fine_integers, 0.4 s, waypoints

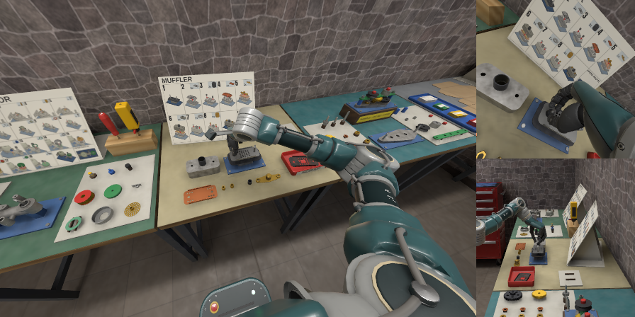R 558 -131 94, 0 1 -100, 100 -1 0, 12, tips 15 33 124, 24 60 126, 5 60 125, -10 42 56, -22 41 51. Base. Head -16 49. Camera 129 -26 547, 63 -18 -75, -28 -96 0
55827,-13110,9378,-22286,-22085,-65,1227,1489,3268,12446,2429,6002,12553,549,5988,12502,-980,4159,5612,-2226,4067,5097,0,0,0,-2803,8486

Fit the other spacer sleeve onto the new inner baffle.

52370,-14235,12533,-22288,-22090,-65,2257,1490,2796,12444,2427,6579,12551,548,6544,12501,-976,4041,6227,-2121,3918,5504,0,2,4,-2791,8480
